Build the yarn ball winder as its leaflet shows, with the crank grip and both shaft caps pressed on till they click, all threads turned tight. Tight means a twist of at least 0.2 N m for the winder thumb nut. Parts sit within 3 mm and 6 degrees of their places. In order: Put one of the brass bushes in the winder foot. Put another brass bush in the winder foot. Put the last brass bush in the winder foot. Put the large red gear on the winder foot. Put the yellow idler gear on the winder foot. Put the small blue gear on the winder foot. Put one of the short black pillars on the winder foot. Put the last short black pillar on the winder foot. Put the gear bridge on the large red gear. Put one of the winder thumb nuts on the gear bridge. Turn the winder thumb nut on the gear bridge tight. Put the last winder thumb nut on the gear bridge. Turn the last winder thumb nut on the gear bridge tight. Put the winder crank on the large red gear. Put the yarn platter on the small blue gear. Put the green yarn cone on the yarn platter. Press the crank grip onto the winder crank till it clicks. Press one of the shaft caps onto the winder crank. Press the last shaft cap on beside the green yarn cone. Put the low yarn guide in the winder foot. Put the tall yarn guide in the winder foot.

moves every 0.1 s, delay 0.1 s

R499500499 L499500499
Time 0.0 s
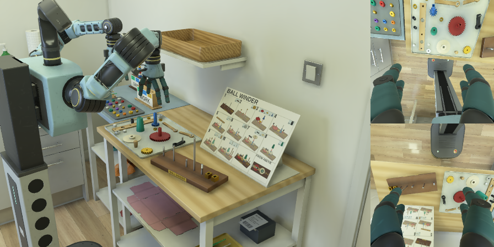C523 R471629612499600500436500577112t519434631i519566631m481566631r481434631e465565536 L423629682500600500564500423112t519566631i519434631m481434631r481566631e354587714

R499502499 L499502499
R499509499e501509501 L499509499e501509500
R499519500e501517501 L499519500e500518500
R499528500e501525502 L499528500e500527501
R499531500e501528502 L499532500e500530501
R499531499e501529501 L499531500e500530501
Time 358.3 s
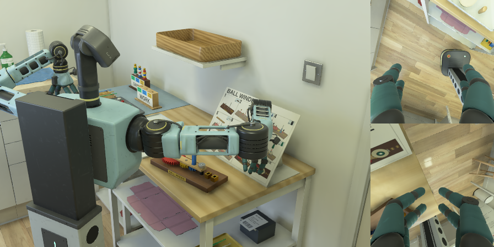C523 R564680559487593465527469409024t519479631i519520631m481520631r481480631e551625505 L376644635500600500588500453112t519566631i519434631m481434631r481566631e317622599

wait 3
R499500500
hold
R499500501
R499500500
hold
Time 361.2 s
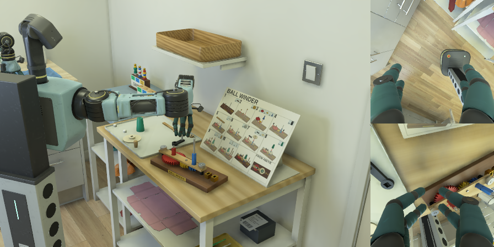C523 R498680637492593463540469414024t519479631i519520631m481520631r481480631e494625581 L301645685500600500594500467112t519566631i519434631m481434631r481566631e249622640

hold
hold
hold
R497495502501507500500
R496491504502515499500
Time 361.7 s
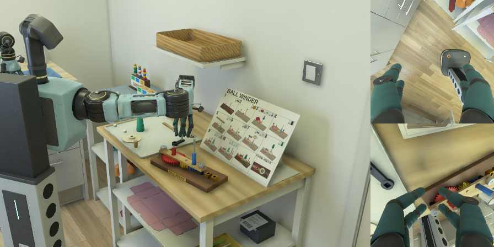C523 R499681636492593463540469414024t519479631i519520631m481520631r481480631e494625581 L302644684500600500594500467112t519566631i519434631m481434631r481566631e249622640

R494486509504529498500
R491482515506540497500
R489479520506549496500
R488479524507554496500
R489482528506557495500
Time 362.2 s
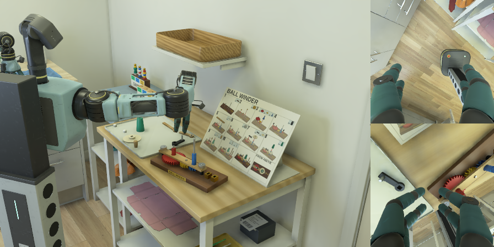C523 R496676640483595473506473404024t519479631i519520631m481520631r481480631e494624580 L302644684500600500594500467112t519566631i519434631m481434631r481566631e249622640

R490486531505558494500
R493493533504558493500
R495499534503559493500e499495506
R498507533502559492500
R501513531501559492500
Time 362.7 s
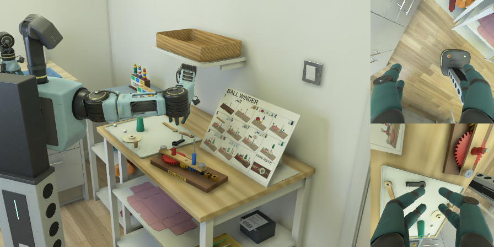C523 R493672654479598495431482430024t519479631i519520631m481520631r481480631e494623581 L302644685500600500594500467112t519566631i519434631m481434631r481566631e249623640

R504518528500559492500
R506522525499558492500
R508525521498559493500
R509526518497558493500
R509527513496556494500
